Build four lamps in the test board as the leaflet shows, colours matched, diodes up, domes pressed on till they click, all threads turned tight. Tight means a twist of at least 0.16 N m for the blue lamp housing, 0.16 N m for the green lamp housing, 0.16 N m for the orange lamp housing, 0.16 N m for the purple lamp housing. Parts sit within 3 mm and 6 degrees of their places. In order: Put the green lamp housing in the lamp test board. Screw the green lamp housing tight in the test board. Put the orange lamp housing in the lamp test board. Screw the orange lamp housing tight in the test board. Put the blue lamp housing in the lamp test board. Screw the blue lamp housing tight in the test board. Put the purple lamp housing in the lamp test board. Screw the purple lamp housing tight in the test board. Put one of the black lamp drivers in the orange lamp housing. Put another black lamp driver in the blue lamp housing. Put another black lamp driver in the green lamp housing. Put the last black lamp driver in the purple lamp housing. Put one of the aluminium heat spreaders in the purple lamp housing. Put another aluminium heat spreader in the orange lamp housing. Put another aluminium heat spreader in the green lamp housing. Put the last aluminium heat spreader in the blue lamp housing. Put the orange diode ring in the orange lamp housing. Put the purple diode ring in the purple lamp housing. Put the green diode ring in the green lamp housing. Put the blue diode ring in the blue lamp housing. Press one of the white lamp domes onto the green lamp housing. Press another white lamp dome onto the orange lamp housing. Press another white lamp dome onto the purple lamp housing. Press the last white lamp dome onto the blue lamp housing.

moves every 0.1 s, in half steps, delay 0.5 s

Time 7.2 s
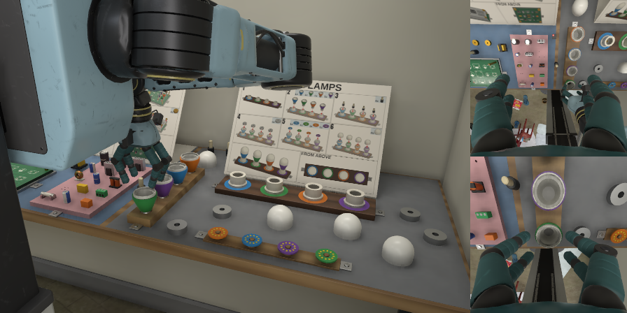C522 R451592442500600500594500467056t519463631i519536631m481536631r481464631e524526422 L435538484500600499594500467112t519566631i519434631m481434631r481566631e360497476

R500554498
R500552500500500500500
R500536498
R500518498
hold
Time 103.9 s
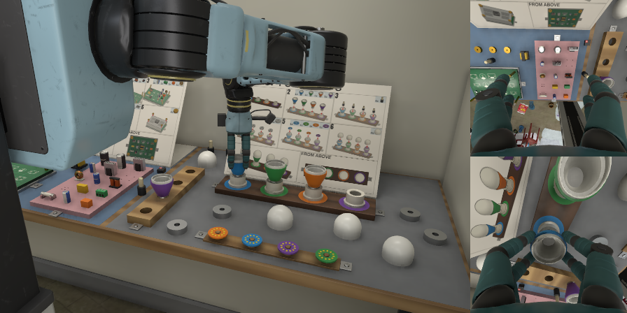C522 R504597479500600500481500402037t519474631i519527631m481527631r481473631e535524411 L408557499500600500594500467112t519566631i519434631m481434631r481566631e337508469

R500498498500636500500
R498498498500630500500e498502502
R500496498500592500500
hold
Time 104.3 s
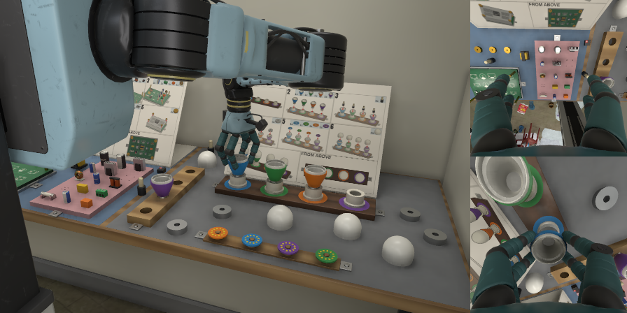C522 R504597479500600500415500447037t519474631i519527631m481527631r481473631e535525411 L408557499500600500594500467112t519566631i519434631m481434631r481566631e337507469

R500496498500516500500
hold
hold
Rt499509498i500484496m500484496r500516496
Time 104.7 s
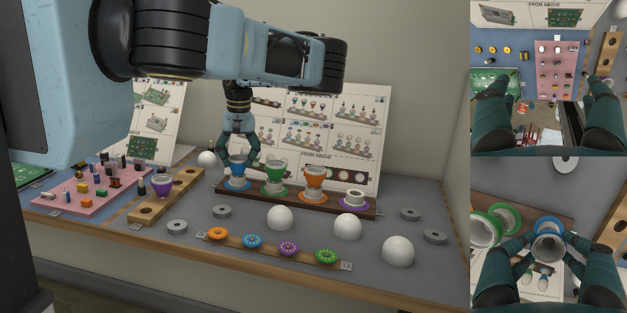C522 R504597479500600500403500524037t519474631i519527631m481527631r481473631e535526411 L408557499500600500594500467112t519566631i519434631m481434631r481566631e337507469

Rt500503499i500495499m500495499r500505499
Rt500499500i500501500m500501500r500499500
Rt500497500i500503500m500503500r500497500
Rt500495500i500505500m500505500r500495500
